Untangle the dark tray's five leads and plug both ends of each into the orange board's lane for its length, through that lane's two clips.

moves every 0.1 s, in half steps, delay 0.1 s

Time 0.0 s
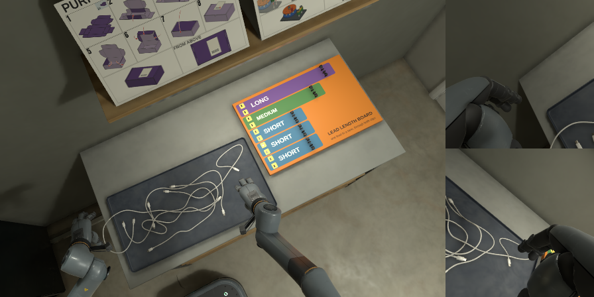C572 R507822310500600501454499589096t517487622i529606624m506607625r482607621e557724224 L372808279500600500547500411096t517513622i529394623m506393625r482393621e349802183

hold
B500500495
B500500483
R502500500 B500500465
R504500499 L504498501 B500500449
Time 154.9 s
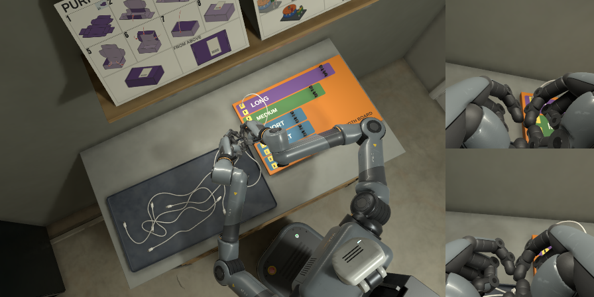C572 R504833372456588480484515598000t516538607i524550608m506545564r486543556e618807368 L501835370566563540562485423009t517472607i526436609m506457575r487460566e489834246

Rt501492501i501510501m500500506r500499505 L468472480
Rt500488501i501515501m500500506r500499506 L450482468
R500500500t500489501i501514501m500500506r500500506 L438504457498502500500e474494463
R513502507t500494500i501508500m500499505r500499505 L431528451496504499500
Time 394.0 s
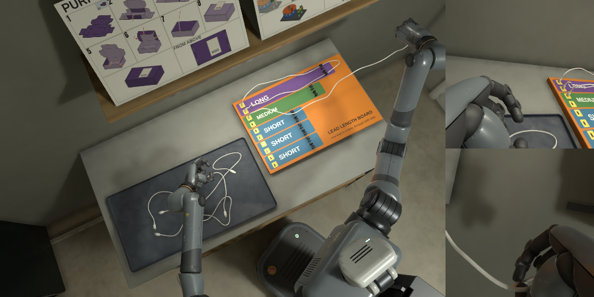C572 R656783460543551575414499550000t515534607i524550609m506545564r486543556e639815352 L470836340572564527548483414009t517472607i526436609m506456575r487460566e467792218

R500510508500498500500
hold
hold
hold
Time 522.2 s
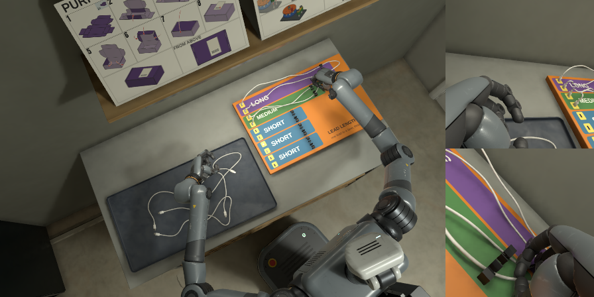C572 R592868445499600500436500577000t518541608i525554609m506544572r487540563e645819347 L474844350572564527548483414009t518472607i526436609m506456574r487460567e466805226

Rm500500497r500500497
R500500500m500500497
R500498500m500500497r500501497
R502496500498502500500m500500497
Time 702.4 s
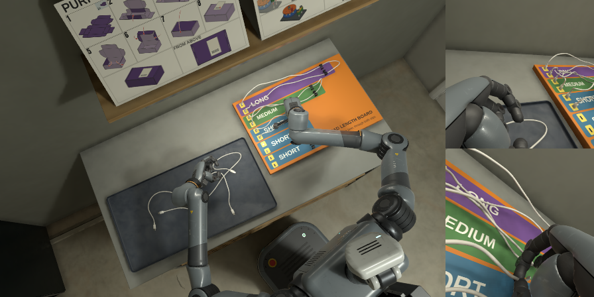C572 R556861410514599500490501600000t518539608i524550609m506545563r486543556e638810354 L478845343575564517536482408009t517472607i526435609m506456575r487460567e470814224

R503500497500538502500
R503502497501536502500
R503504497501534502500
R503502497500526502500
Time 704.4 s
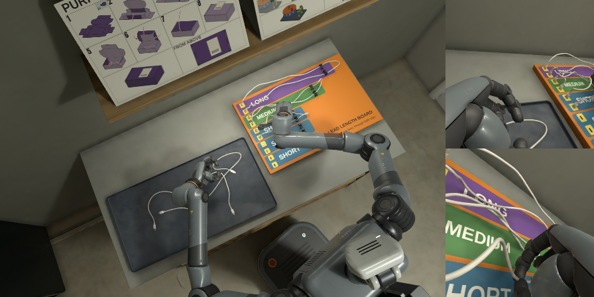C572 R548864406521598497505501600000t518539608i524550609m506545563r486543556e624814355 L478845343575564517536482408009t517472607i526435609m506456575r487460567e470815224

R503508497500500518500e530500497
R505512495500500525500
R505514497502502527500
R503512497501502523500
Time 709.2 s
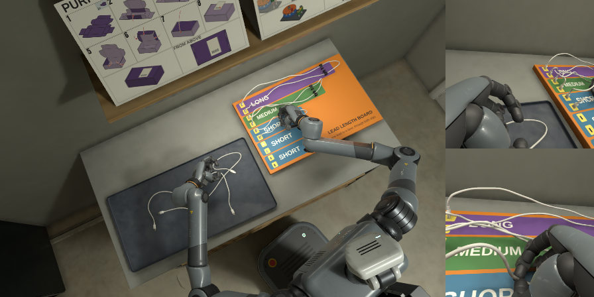C572 R546868406455589498497501600000t518539608i524550609m506545563r486543556e651819344 L478845342575564517536482408009t517472607i526435609m506456575r487460567e470815223

Rt500504498i500496498r500500502
Rt500505498
Rt500506497i499495497
Rt501507496i500494496r500501500
R501500502500498490500i500493496m500500499
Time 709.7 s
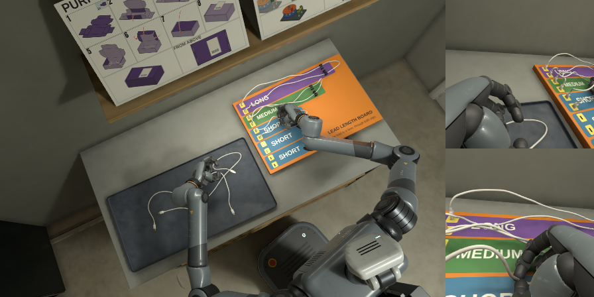C572 R545868407455589497495501600000t518538608i524550609m506545564r487542557e650819345 L477845342575564517536482408009t517472607i526435609m506456575r487460567e470815223

R501500504501498480500
R501498504501500471500
R500496502502500467500t500505498i500496498
R503496505501500469500t500504499i500497499m500500501
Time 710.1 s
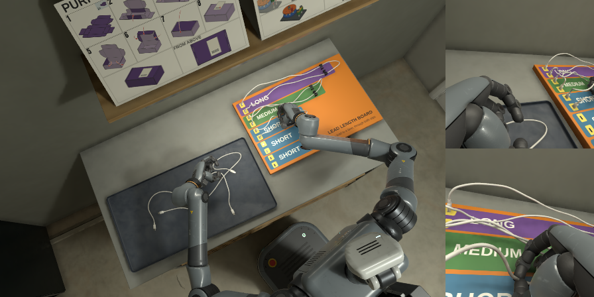C572 R546868407468595497495501600000t518538607i524550608m506545563r486543556e646817348 L478845343575564517536482408009t517472607i526435609m506456575r487460567e470815224

R508498508502500474500m500499502r500499501
R512498509502500476500i500497498r500499502
R513500507501500478500m500499502
R510498509501500480500
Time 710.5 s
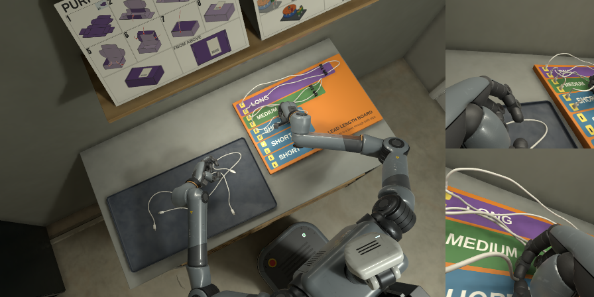C572 R548868409488599498495501600000t518538608i524550609m506544565r487542557e640815352 L477845342575564517536482408009t517472607i526435609m506456575r487460567e470815223

R509498506502498484500r500500501e485486511
R507498504500498490500
hold
hold
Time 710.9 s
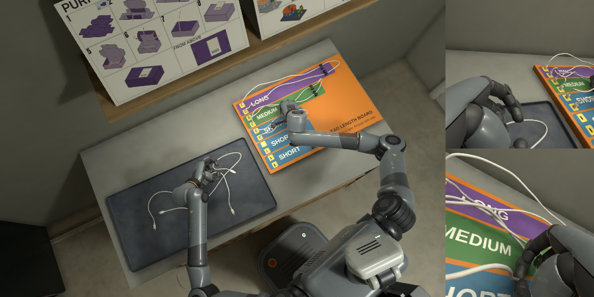C572 R550867410500600499495501600000t518538608i524550609m506544566r487542559e637812354 L477845343575564517536482408009t517472607i526435609m506456575r487460567e470814224

R500500500m500500501
R498500500
R492500498
R486500499
R484500498
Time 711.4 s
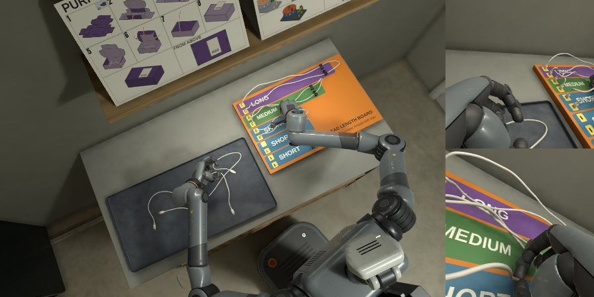C572 R550868410501600498495502600000t518538608i524550609m506544567r487542559e636813354 L478845343575564517536482408009t517472607i526435609m506456575r487460567e470814224

R484500498
R490498498t500502499i500500499m500500502r500499502
Rt500501499i500502499m500500505r500499505
Rt500494500i501509500m500500507r500498507
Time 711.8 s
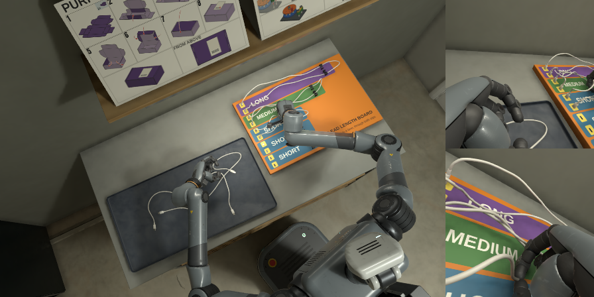C572 R547868410501600498495502600000t518538608i524550609m506544567r487542559e633813354 L478845343575564517536482408009t517472607i526435609m506456575r487460567e470814224

Rt500489500i501514500m500500506r500499505
Rt500488500i501514500r500500503
Rt500493500i501507500r500500501
Rt500498500r500500501
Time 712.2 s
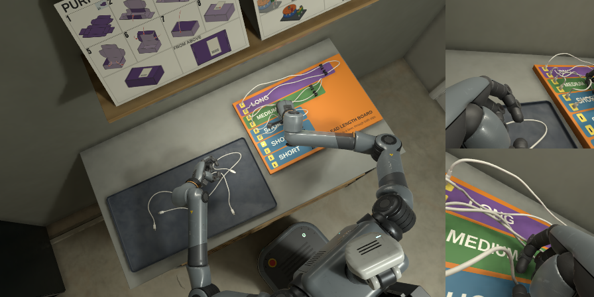C572 R547867410500600498495502600008t517529608i525564609m506544575r487540566e634813354 L478845343575564517536482408009t517472607i526435609m506456575r487460567e470814224

Rt500501500i500499500
Ri500499500
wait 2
R500480500
R501462502
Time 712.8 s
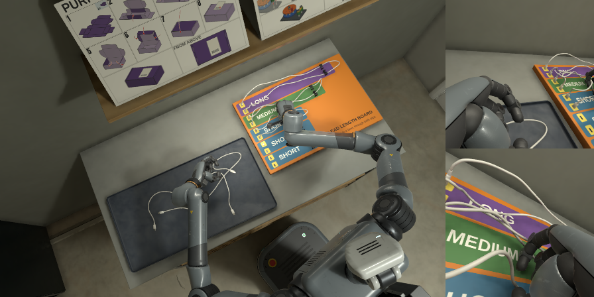C572 R547867410501600498495502600010t517528608i526565609m506544575r487540567e633813354 L478845343575564517536482408009t517472607i526435609m506456575r487460567e470814224

R501454502
R500454502
R501454502
R504456501
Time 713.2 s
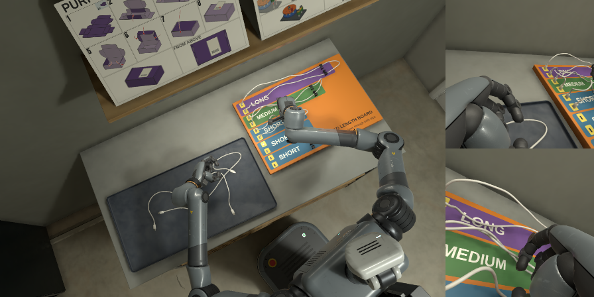C572 R547857410500600498495502600010t517528608i526565609m506544575r487540567e634811355 L478845342575564517536482408009t517472607i526435609m506456575r487460567e470814224

R514456501500498500500
R531458501500494500500e536472502
R553460500500488500500
R572460501500484500500
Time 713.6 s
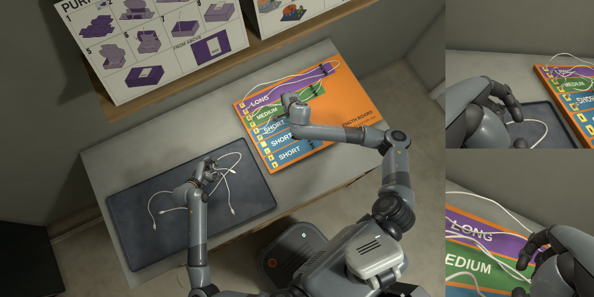C572 R551848410500600499491501600010t517528608i526565609m506544575r487540567e638806356 L477845343575564517536482408009t517472607i526435609m506456575r487460567e470814223

R580460500500482500500
R578462500500482500500
R564468501500484500500
R547476501500488500500
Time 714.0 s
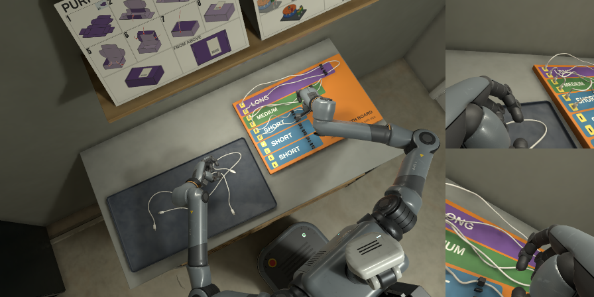C572 R566840410500600499480501598010t517528608i526565609m506544575r487540567e656796352 L478844343575564517536482408009t517472607i526435609m506456575r487460567e470815224

R525488500
R508496500
R500500502498500500500
hold
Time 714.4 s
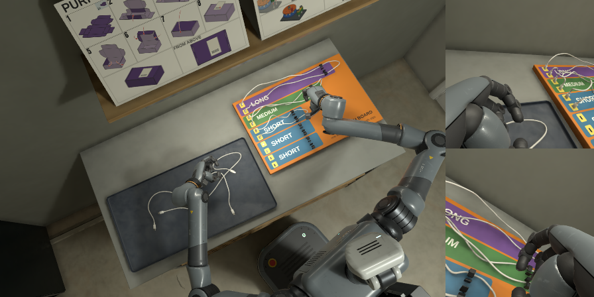C572 R573837410500600499474500597010t517528608i526565609m506544575r487540567e663789349 L478845343575564517536482408009t517472607i526435609m506456575r487460567e470815224

hold
R480494487496492507500t500498500i500502500 L482500481493488504500
R457490473492484517500e498502501 L460502460485476511500
R439486461488478524500e495504503 L442502443478466515500
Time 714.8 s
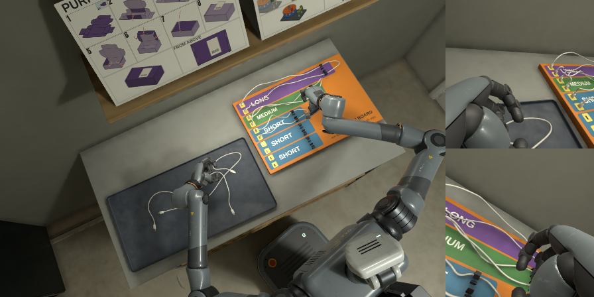C572 R569836409496600496470502595011t517527608i526566609m506544575r487540567e662790349 L475845340572567519542480411009t517472607i526435609m506456575r487460567e470814222

R426482456485474529500 L430502432473458518500
R422484455482472531500 L424504429471454520500
R420484454482470531500 L424506429471452520500
R422486457484470531500 L424506429469452519500
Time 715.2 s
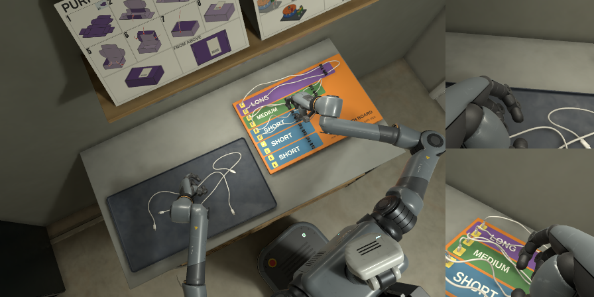C572 R553833399477596483451504587013t517526608i526567609m506544575r487540567e660793350 L458846325555580525570472435009t517472607i526435609m506456575r487460567e467806209

R427486460485474529500 L422506430468454521500
R442490466487480522500 L422506430468454521500
R458492476490484516500 L422506430468452521500
R480496489496492509500 L422506430468452521500
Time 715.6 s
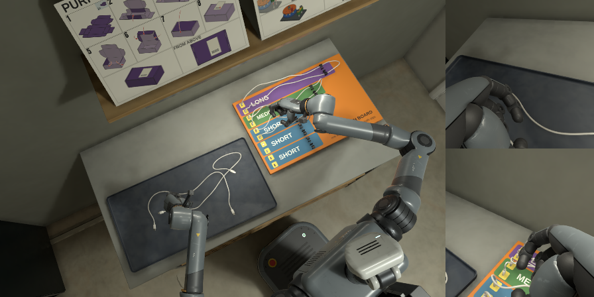C572 R537830390464588468436502577013t517526608i526567609m506544575r487540567e654800352 L441847310532592521592474471009t517472607i526435609m506456575r487460567e466800202

R495498497499498504500 L422506430468454521500
L422506430469454519500e491486519
L423508433469452519500
L430512440469454519500
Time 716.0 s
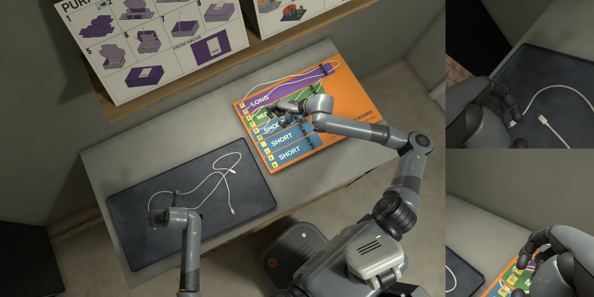C572 R536829389462586466434500575013t517526608i526567609m506544575r487540567e653801352 L423849294512599507599487510009t517472607i526435609m506456575r487460567e465797204

L442522451471460518500
L459536466481474512500
L476550478492490506500
L490554489
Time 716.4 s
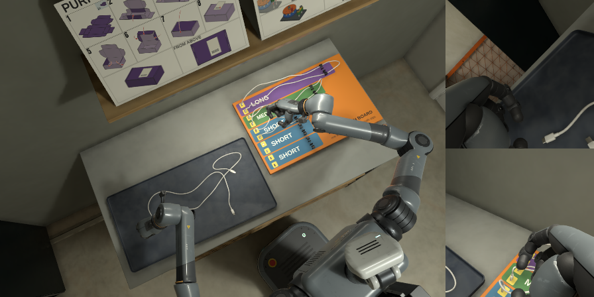C572 R536829390462586466434500575013t517526608i526567609m506544575r487540567e653801352 L412853285502600493594501535009t517472607i526435609m506456575r487460567e465799210

L499546496500500500500
L500526500
hold
hold
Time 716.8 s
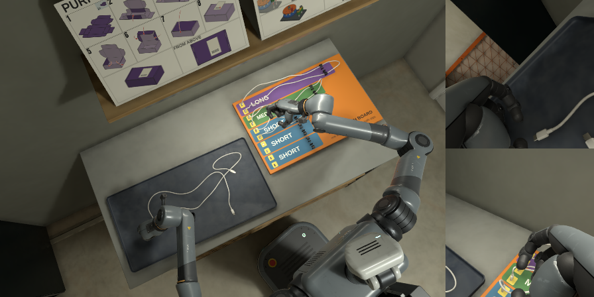C572 R536829389462586466434500575013t517526608i526567609m506544575r487540567e653801352 L410863283501600492593502536009t517472607i526435609m506456575r487460567e466803211

hold
hold
L500500500
L500508500504500501500t500499500i500501500
L496524499512500501500t501496499i500504499m500500498r500500498
